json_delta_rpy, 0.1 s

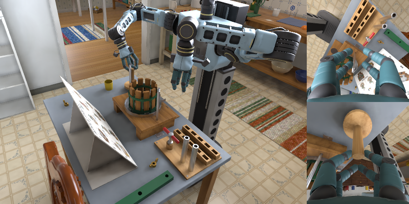R 342 -225 135, -25 44 -86, -87 -50 0, 21, tips 19 -18 130, 19 19 131, -19 6 126, -19 -6 126. L 401 251 290, 0 0 -100, 81 58 0, 22, tips 19 19 131, 19 -19 131, -19 -19 131, -19 18 131. Base. Camera 908 786 734, -47 -66 -59, -83 56 4

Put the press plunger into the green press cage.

{"right": {"position": {"x": 0.0, "y": -0.1, "z": 11.6}, "grip": 0.05, "thumb": {"thumb_x": 0.0, "thumb_y": -0.9, "thumb_z": 1.0}, "index": {"index_x": 0.0, "index_y": 1.1, "index_z": 0.5}, "middle": {"middle_x": 0.0, "middle_y": 1.2, "middle_z": 0.5}, "ring": {"ring_x": 0.0, "ring_y": -1.1, "ring_z": 0.4}}}
